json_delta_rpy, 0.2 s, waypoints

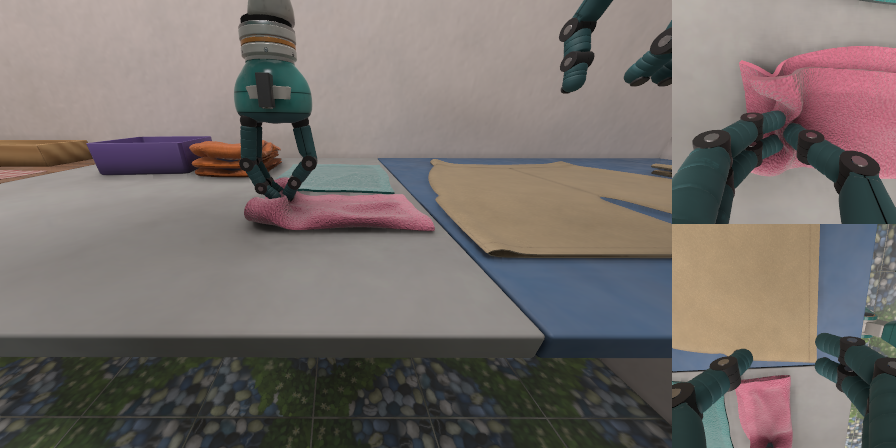R 439 -259 171, 0 0 -100, -100 0 0, 52, tips 0 -35 146, 12 34 147, -12 34 147. L 492 76 38, 0 1 -100, 1 -100 -1, 0, tips 0 8 146, 12 -7 147, -12 -7 147. Base. Head 0 26. Camera 186 0 132, 90 0 -43, 0 -100 0

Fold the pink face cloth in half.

{"right": {"position": {"x": 0.1, "y": 0.1, "z": -0.2}, "thumb": {"thumb_x": 0.0, "thumb_y": -0.5, "thumb_z": -0.2}, "index": {"index_x": 0.0, "index_y": 0.5, "index_z": -0.2}, "middle": {"middle_x": 0.0, "middle_y": 0.4, "middle_z": -0.3}}, "left": {"position": {"x": 0.0, "y": -8.7, "z": 20.0}, "rotation": {"roll": 1.5, "pitch": 0.0, "yaw": 0.0}, "thumb": {"thumb_x": 0.0, "thumb_y": -29.5, "thumb_z": -18.6}, "index": {"index_x": 0.0, "index_y": 24.1, "index_z": -12.5}, "middle": {"middle_x": 0.0, "middle_y": 24.6, "middle_z": -12.4}}}
